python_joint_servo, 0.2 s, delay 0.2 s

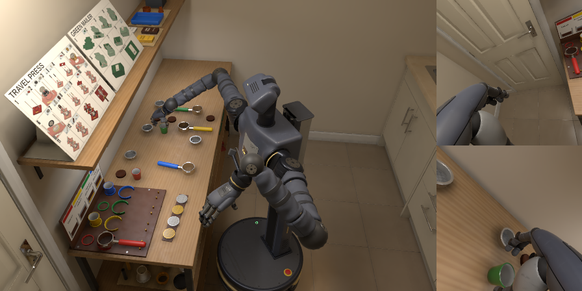R joints 76 102 -101 99 46 -51 57, 359 -678 100, -16 -18 -97, 75 -66 -1, 60, tips 15 9 124, 24 84 126, 6 84 125, -10 40 66, -22 39 59. L joints 111 73 -59 112 92 -106 39, 420 350 485, 0 0 -100, -100 0 0, 96, tips 15 12 123, 21 -106 124, 4 -106 125, -13 -107 122, -28 -104 102. Torso joints 692. Base. Camera 710 1037 1440, -29 -69 -66, -92 40 -1
right.servo_j([1.332, 1.779, -1.755, 1.732, 0.809, -0.883, 0.997])
right.gripper.move(0.060)
right.move_thumb(0.015, 0.009, 0.124)
right.move_index(0.024, 0.084, 0.126)
right.move_middle(0.006, 0.084, 0.125)
right.move_ring(-0.010, 0.040, 0.066)
right.move_little(-0.022, 0.039, 0.059)
left.servo_j([1.940, 1.271, -1.033, 1.961, 1.601, -1.855, 0.673])
left.gripper.move(0.096)
left.move_thumb(0.015, 0.012, 0.123)
left.move_index(0.021, -0.106, 0.124)
left.move_middle(0.004, -0.106, 0.125)
left.move_ring(-0.013, -0.107, 0.122)
left.move_little(-0.028, -0.104, 0.102)
torso.move(0.692)
base.move(0.000, 0.000, 0.000)

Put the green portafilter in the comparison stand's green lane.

right.servo_j([1.323, 1.830, -1.762, 1.666, 0.857, -0.899, 1.093])
right.move_little(-0.021, 0.039, 0.059)
